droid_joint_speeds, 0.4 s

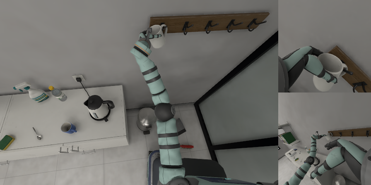R joints 105 64 -32 90 -81 88 -129, 326 -65 829, -36 81 -47, 92 38 -4, 81, tips 13 -10 103, 18 89 104, 3 90 105. L joints 92 21 58 44 150 84 -144, 729 338 655, 67 -72 -20, -64 -69 34, 72, tips 11 4 105, 17 -82 106, 2 -80 106. Torso joints 449. Camera 141 399 1139, 44 -1 -90, 6 -100 4

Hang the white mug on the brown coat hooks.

[-0.01, 0.00, 0.00, 0.01, 0.00, -0.01, 0.00, 0.00, 0.000, 0.000, 0.000, 0.000, 0.000, 0.000, 0.000, 0.000, 0.000, 0.00, -0.01, 0.14, -0.08, -0.04, -0.13, -0.04, 0.29, 0.000, 0.000, 0.000, 0.000, 0.000, 0.000, 0.000, 0.000, 0.000, 0.003]
